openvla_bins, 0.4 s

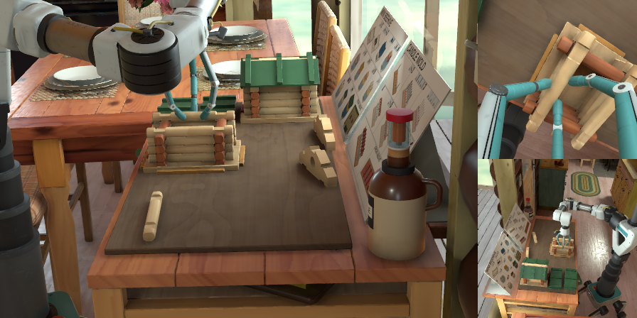R -100 -102 1762, 4 94 35, -4 35 -94, 31, tips 0 -16 202, 21 13 199, -21 13 199. Base. Camera 620, -4 -94 -35

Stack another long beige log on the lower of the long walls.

128 129 128 128 128 128 24 128 128 128 128 128 128 128 128 128 128 128 128
